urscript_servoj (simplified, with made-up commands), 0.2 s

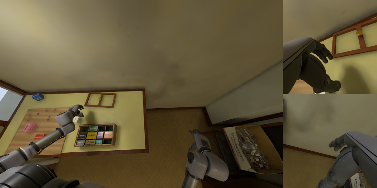R joints -18 0 137 0 -82 0, 350 -270 1103, 0 0 -100, 100 0 0, 96, tips 15 -12 123, 26 105 124, 5 106 125, -16 106 122, -40 102 103. L joints -43 55 98 0 -37 87, 282 590 981, 0 -1 -100, -74 -67 0, 56, tips 15 -12 124, 24 -83 126, 5 -82 126, -11 -40 66, -27 -38 59. Torso joints 688. Base. Camera 221 22 1783, 44 16 -88, 34 -94 0
right: servoj([-0.3180, -0.0024, 2.3963, -0.0003, -1.4338, -0.0017])
right: rq_move(0)
right: set_thumb([0.015, -0.012, 0.123])
right: set_index([0.026, 0.105, 0.124])
right: set_middle([0.005, 0.106, 0.125])
right: set_ring([-0.016, 0.106, 0.122])
right: set_little([-0.040, 0.102, 0.103])
left: servoj([-0.7484, 0.9615, 1.7037, 0.0076, -0.6440, 1.5227])
left: rq_move(107)
left: set_thumb([0.015, -0.012, 0.124])
left: set_index([0.024, -0.083, 0.126])
left: set_middle([0.005, -0.082, 0.126])
left: set_ring([-0.011, -0.040, 0.066])
left: set_little([-0.027, -0.038, 0.059])
set_torso([0.688])
set_base([0.000, 0.000, 0.0000])

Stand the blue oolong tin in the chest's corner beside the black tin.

left: servoj([-0.5966, 0.9548, 1.5265, 0.1696, -0.6181, 1.3714])
left: set_thumb([0.015, -0.011, 0.124])
left: set_index([0.024, -0.082, 0.126])
left: set_ring([-0.012, -0.040, 0.066])
set_base([0.000, 0.000, 0.0002])
